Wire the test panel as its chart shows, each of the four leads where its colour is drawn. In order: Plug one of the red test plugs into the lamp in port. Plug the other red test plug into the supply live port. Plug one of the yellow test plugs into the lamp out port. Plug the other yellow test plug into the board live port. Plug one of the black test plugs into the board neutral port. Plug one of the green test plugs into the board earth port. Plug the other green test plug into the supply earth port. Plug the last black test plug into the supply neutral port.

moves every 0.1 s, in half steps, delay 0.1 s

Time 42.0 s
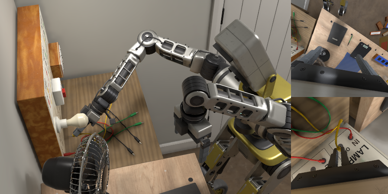C545 R421818508433557452519450415010e498762589 L528727423500600500550500413110e591707429

R480526480
R478522481
R479512486
R480504493
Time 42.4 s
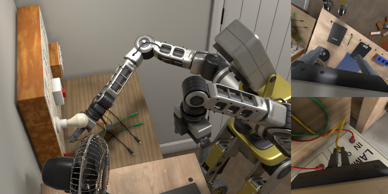C545 R416823504434557452519450415010e495765584 L528727423500600500550500413110e591707429

R478500497
R478500497
R478500497
R475500497
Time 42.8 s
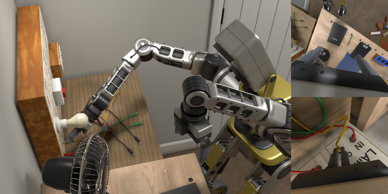C545 R412823503434557451519450416010e494764579 L528727423500600500550500413110e591707429

R472500496
R471500495
Re496510488
R476498498
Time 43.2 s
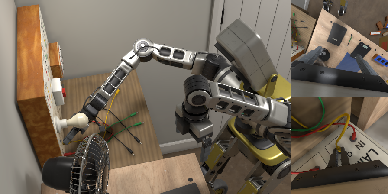C545 R411823503435558451519450415010e493762575 L529727424500600500550500413110e591707429

R487500500498502504500
R497498502
R498498501e503520513
Re502512506
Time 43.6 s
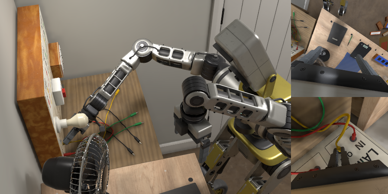C545 R411823503434558451519450415010e493764577 L527727423500600500550500413110e591706429

hold
hold
R498498501500500503518
hold
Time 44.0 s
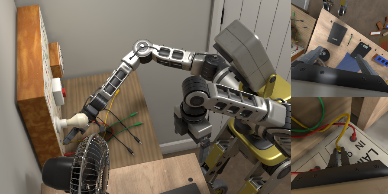C545 R411823503434557451519450415010e493766578 L528727423500600500550500413110e591707429

hold
R500500500
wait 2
R505496504
R512492509500502500500
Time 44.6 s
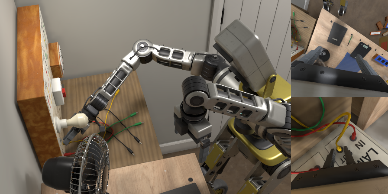C545 R411823503434557451520450416028e493766578 L528727423500600500550500413110e591707429

R522486516502506499500
R529482525502510499500
R532482536506520501500
R534486545508528501500
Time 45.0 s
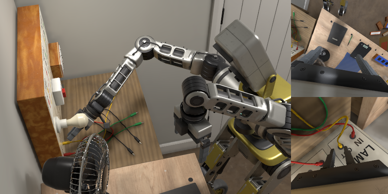C545 R416819507431557456514451414028e496766584 L528727423500600500550500413110e591707429

R534488555508534501500
R536490563507536500500
R537494572507536500500e519494531
R538496576509536498500
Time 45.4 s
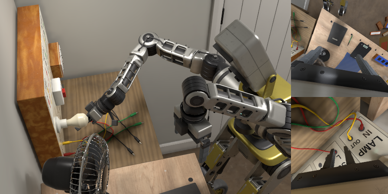C545 R424817520422559478492456410028e500767592 L528727423500600500550500413110e591707429

R541500580510536497500
R539502581510538497500
R538504582509538496500
R538506582509536496500
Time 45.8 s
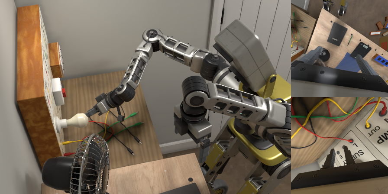C545 R432816537421561505467463414028e504766598 L528727423500600500550500413110e591707429

R538506579508536494500
R535506576508538494500
R535508572508538494500e508498511
R533508570508536494500e506496505
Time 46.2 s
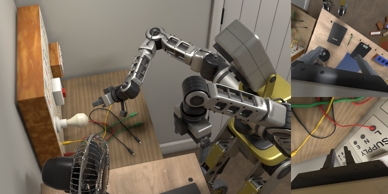C545 R440818554428563529442469424028e507767603 L528727423500600500550500413110e591707429

R531508567508536494500
R529508564507536492500
R528508559505538494500
R527508555505538494500
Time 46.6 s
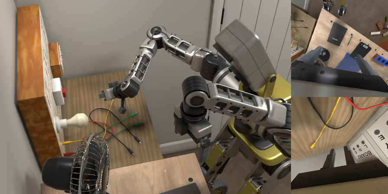C545 R447819569442564551423476441028e509767605 L528727423500600500550500413110e591707429

R523510550504536492500
R521510544503536490500
R520508540503536490500
R518508537504536492500
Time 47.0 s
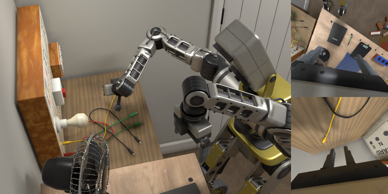C545 R452821580462565566408482465028e508768604 L528727423500600500550500413110e591707429

R517510532504536492500
R515510529503536490500e487498483
R511510522500536490500e484496479
R509508516500536490500e482498476
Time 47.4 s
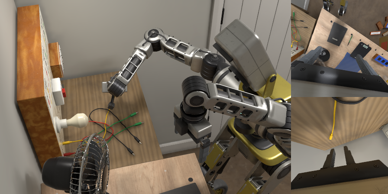C545 R456823587486565574401489491028e506768601 L528727423500600500550500413110e591706429

R508510514501536492500
R506512511500536493500
R506514508498536491500
R505516504498532491500
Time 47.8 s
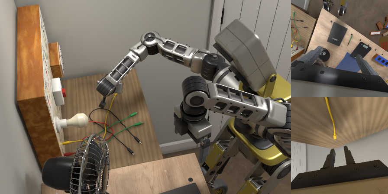C545 R457826589511566575402496519028e502769596 L528727423500600500550500413110e591706429

R503514500498524494500
R500512500498514497500
R501506502500506500500
R500502500500502500500
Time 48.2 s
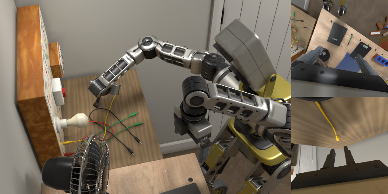C545 R458829589526566571406500534028e499771591 L528727423500600500550500413110e591706429

R500500500
hold
hold
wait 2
R502510506
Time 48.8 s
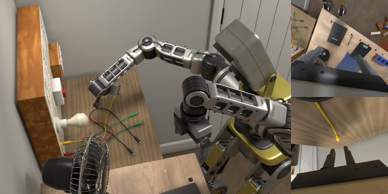C545 R458829589526566571406500534028e499771591 L528727423500600500550500413110e591706429

R503524510
R507536515500502500500
R508540517
R508534514
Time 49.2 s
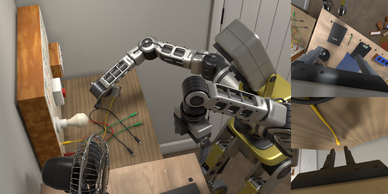C545 R459834592527566571406500535028e499772592 L528727423500600500550500413110e591706429

R504526509
R502518506
R500514503
hold
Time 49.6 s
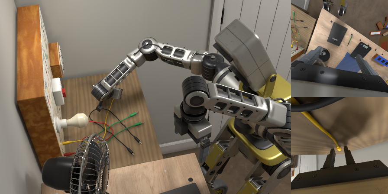C545 R460840594527566570406500535028e500774592 L528727423500600500550500413110e591706429

R500502500
hold
hold
R500500500500500500472
hold
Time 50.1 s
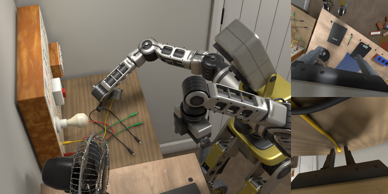C545 R460840594527566570406500535028e500775592 L528727423500600500550500413110e591706429

hold
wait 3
R500492500
R500484500500498500500
R497474500500492500500e504480509
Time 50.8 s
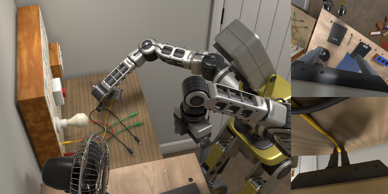C545 R460840594527566570406500535010e500775592 L528727423500600500550500413110e591706429

R494468499500484497500e506480511
R492466499499474496500
R488468497499468496500
R485470497501466494500
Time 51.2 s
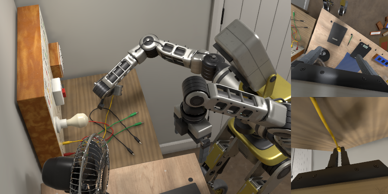C545 R459833594519566573403502523010e501771595 L528727423500600500550500413110e591706429

R481472495500464493500
R475472494500464493500
R471474492501464494500
R470476490501464494500
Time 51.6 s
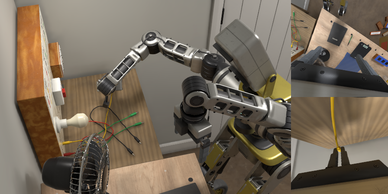C545 R454827593502566575400507497010e503769598 L528727423500600500550500413110e591706429

R467476490501464494500
R463478488502464496500
R463480488502464496500
R460480488504466495500
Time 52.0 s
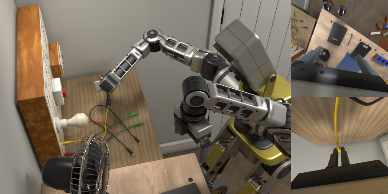C545 R447822590484565574405511470010e505767600 L528727423500600500550500413110e591706429

R457482487504466495500e502486499
R456484486504464495500
R456484486502464496500
R457486487502464496500
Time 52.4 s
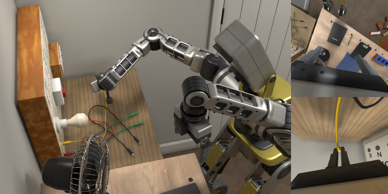C545 R438818587467564569417515446010e505765600 L528727423500600500550500413110e591707429

R457488487504464495500
R458490484505464496500
R458492484503464498500
R459494486503464498500
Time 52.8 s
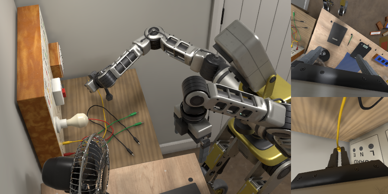C545 R429815584452564560435520426010e506765601 L528727423500600500550500413110e590707429

R459496486506464498500
R462498486506464498500
R465498487505464496500
R466500488504464499500
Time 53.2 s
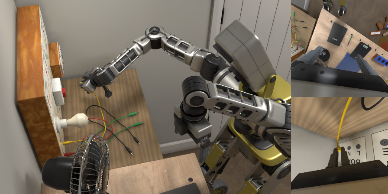C545 R420814581439563547458524413010e507765602 L528727423500600500550500413110e590707429

R469504489504466499500
R473506491506464498500e506500508
R476506491506464498500e513498513
R480508493506464501500e514502515
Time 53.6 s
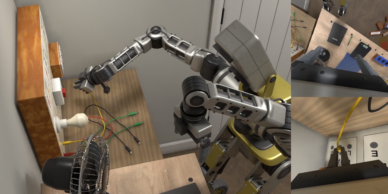C545 R413815579429563532483528406010e508766604 L527727423500600500550500413110e591707429

R482510493506464501500e513504513
R481508492506466501500
R481506492506470501500
R485504494503476500500
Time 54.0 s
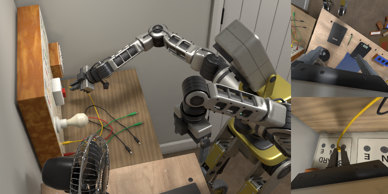C545 R408816577423562514509532406010e510766606 L528727423500600500550500413110e591707429

R489500498501484502500
hold
R499500498500498500500
hold
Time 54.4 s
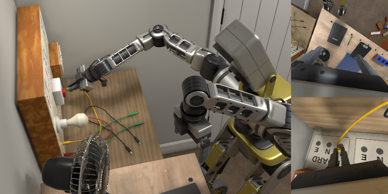C545 R406817576421561505520534408010e511767607 L528727423500600500550500413110e591707429

R500500500
hold
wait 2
R490512503
R481524505
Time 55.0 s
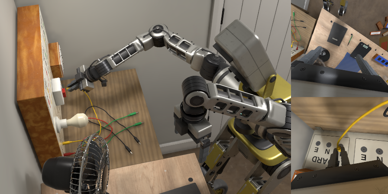C545 R406817576421561505521534408010e511767607 L528727423500600500550500413110e591707429

R475530504502500499500
R475524504
R477514500
R479504496
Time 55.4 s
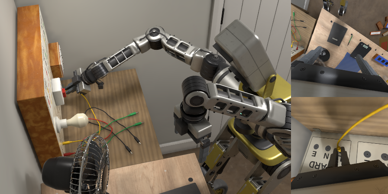C545 R401822577421562506521535408010e507767603 L528727423500600500550500413110e591707429

R481500495
R478498494
R475498497
R475498497
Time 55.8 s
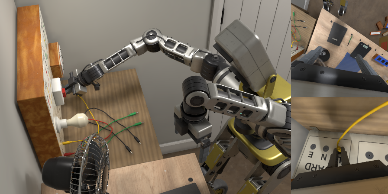C545 R397823576422562505521534408010e504768598 L528727423500600500550500413110e591707429

R475498497
R472498496
hold
R479498499
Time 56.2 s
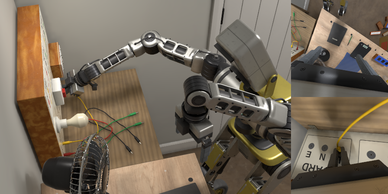C545 R395823575423563506521534408010e501768595 L529727423499600500550500413110e591707429

R488500501
R497498502
R500498503
R498498501
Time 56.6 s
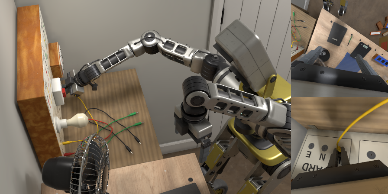C545 R395823575422563506521534408010e502768596 L528727423500600500550500413110e591707429

hold
hold
R498498501498500501518
hold
hold
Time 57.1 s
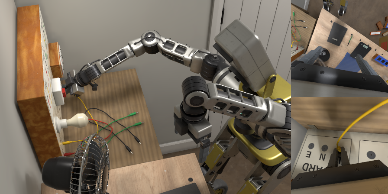C545 R395823575422562505521534408019e502768596 L528727423500600500550500413110e591707429

hold
hold
hold
R507496500
R514492499
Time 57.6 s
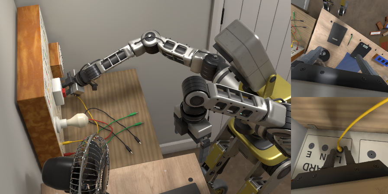C545 R395823576422562505521534408028e502768597 L528727423500600500550500413110e591707429

R523484497500496500500
R531482494499490498500
R533484490497480500500
R532486486494472499500
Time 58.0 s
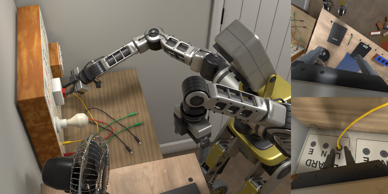C545 R400820575422562501526533409028e506767602 L528727423500600500550500413110e591707429

R533488480493466498500
R537490472495464496500
R542492466495464496500
R547494459495464496500
